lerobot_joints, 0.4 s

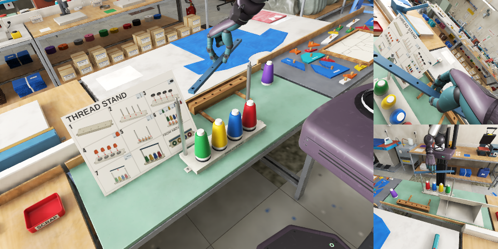R joints -45 27 -46 115 -102 -33 93, 516 120 334, -1 0 -100, 86 51 0, 15, tips 15 32 124, 24 61 126, 6 61 125, -10 43 56, -22 42 51. Torso joints 845. Base. Camera -110 528 690, 71 -29 -64, -46 -88 -11
{"j1.pos": -45.4, "j2.pos": 26.9, "j3.pos": -45.7, "j4.pos": 114.5, "j5.pos": -101.9, "j6.pos": -32.7, "j7.pos": 93.5, "grip.pos": 15, "thumb_x.pos": 15.1, "thumb_y.pos": 31.5, "thumb_z.pos": 124.3, "index_x.pos": 24.1, "index_y.pos": 61.3, "index_z.pos": 125.8, "middle_x.pos": 5.7, "middle_y.pos": 61.4, "middle_z.pos": 125.4, "ring_x.pos": -9.9, "ring_y.pos": 43.2, "ring_z.pos": 55.7, "little_x.pos": -22.1, "little_y.pos": 42.2, "little_z.pos": 50.9, "t1.pos": 844.6, "forward.pos": 0.0, "left.pos": 0.0, "turn_left.pos": 0.0}

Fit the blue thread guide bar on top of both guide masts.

{"j1.pos": -51.2, "j2.pos": 25.7, "j3.pos": -47.9, "j4.pos": 116.7, "j5.pos": -102.9, "j6.pos": -25.1, "j7.pos": 103.3, "grip.pos": 1, "thumb_x.pos": 17.5, "thumb_y.pos": 49.6, "thumb_z.pos": 118.3, "index_x.pos": 21.9, "index_y.pos": 51.4, "index_z.pos": 122.6, "middle_x.pos": 5.4, "middle_y.pos": 52.6, "middle_z.pos": 121.8, "ring_x.pos": -10.2, "ring_y.pos": 42.5, "ring_z.pos": 55.8, "little_x.pos": -21.7, "little_y.pos": 42.3, "little_z.pos": 50.9, "t1.pos": 844.6, "forward.pos": 0.0, "left.pos": 0.1, "turn_left.pos": 0.0}
